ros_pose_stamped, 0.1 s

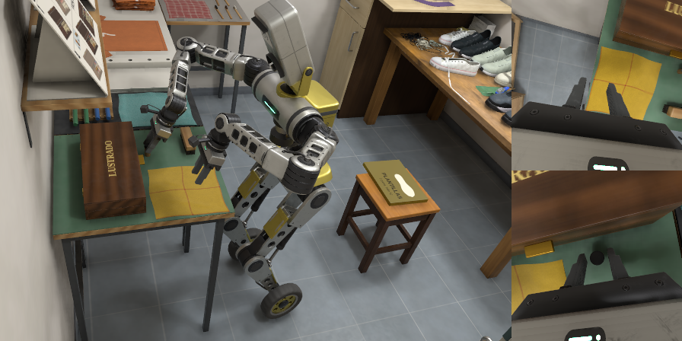R 468 -230 846, 47 -9 -88, -18 -98 0, 38. L 420 121 985, 37 -6 -93, -17 -99 0, 38. Base. Camera 885 1103 1965, -43 -63 -65, -88 46 14
right_pose: {position: {x: 0.4681, y: -0.2302, z: 0.8460}, orientation: {x: 0.966, y: -0.088, z: 0.243, w: 0.023}}
right_gripper: {position: 0.0384}
left_pose: {position: {x: 0.4197, y: 0.1206, z: 0.9847}, orientation: {x: 0.978, y: -0.083, z: 0.191, w: 0.015}}
left_gripper: {position: 0.0384}
base: {forward: 0.0000, left: 0.0000, turn_left: 0.000}

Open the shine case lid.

right_pose: {position: {x: 0.4681, y: -0.2302, z: 0.8530}, orientation: {x: 0.966, y: -0.087, z: 0.243, w: 0.023}}
left_pose: {position: {x: 0.4197, y: 0.1206, z: 0.9848}, orientation: {x: 0.978, y: -0.083, z: 0.191, w: 0.015}}
